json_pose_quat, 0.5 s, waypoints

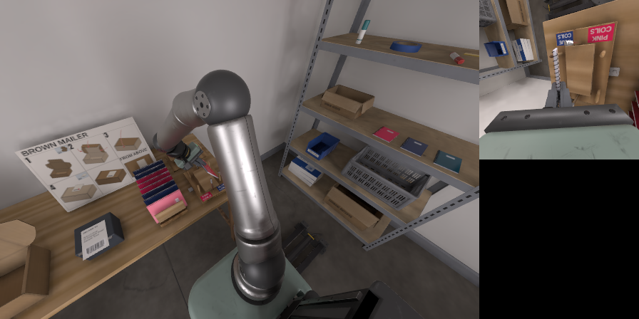R 500 -63 933, -1 -50 -86, 0 86 -50, 4. Base. Camera -4 101 1489, 55 -42 -72, -60 -80 0
{"arm": {"position": [0.500, -0.063, 0.933], "rotation": [0.002, -0.002, -0.965, 0.261], "gripper": 0.004}, "base": [0.000, 0.000, 0.000]}

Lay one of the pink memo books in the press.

{"arm": {"position": [0.499, -0.059, 0.897], "rotation": [-0.002, 0.001, -0.966, 0.257], "gripper": 0.044}}
